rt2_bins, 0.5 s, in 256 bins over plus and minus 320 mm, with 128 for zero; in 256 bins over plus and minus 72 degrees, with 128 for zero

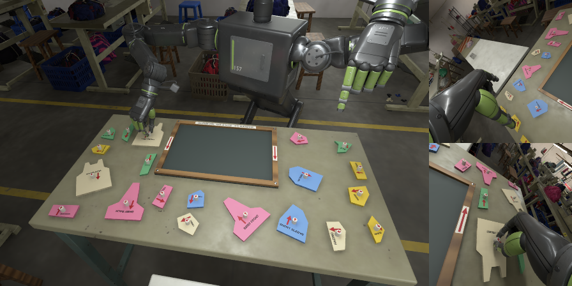R 440 -238 26, 4 0 -100, 100 3 4, 1, tips 15 35 124, 16 57 126, 7 43 73, -10 40 65, -21 39 58. L 340 354 323, 0 0 -100, -100 0 0, 72, tips 15 12 123, 16 -105 124, 6 -44 74, -10 -40 66, -22 -39 60. Base. Camera 867 366 608, -60 -42 -69, -55 84 -3

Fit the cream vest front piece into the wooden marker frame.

0 128 129 135 128 128 126 255 128 128 128 128 127 128 128 128 126 128 128 126 128 128 127 128 128 128 128 128 128 64 128 128 128 128 128 128 128 128 128 128 128 128 128 128 128 128 128 128
